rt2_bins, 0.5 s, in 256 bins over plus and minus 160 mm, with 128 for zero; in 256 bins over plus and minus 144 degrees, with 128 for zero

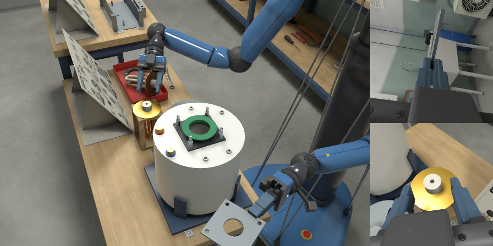R 544 -373 911, 54 67 -50, 78 -63 0, 56. L 547 208 915, 98 21 0, 0 0 -100, 5. Base. Camera 955 527 1691, -38 -61 -69, -85 52 1

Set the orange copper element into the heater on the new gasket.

0 148 152 103 128 128 128 119 128 128 128 128 128 128 255 128 128 128
